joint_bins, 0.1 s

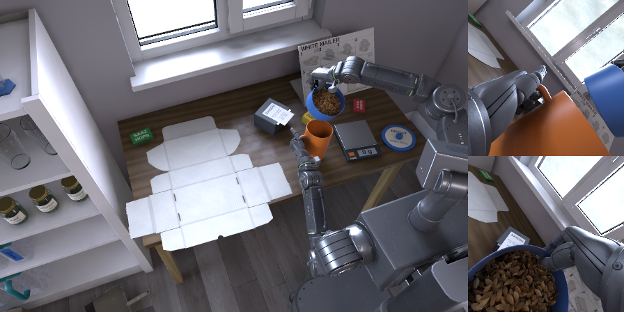R joints 113 19 -106 68 92 -49 30, 677 -28 259, 12 6 -99, 90 41 14, 0, tips 14 34 105, 17 44 106, 4 43 105, -10 39 102, -24 40 92. L joints 7 -6 -16 105 -24 -16 109, 593 35 132, 68 -72 13, -72 -69 -7, 0, tips 45 -84 65, 19 -38 47, 4 -37 44, -10 -35 39, -24 -36 47. Torso joints 603. Base. Camera -175 559 1261, 55 -16 -82, -33 -94 -3

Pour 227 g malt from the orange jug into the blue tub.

126 121 129 121 126 130 129 0 128 128 128 128 128 128 128 128 128 128 128 128 128 128 128 128 128 128 128 128 128 128 0 128 128 128 128 128 128 128 128 128 128 128 128 128 128 128 128 128 128 128
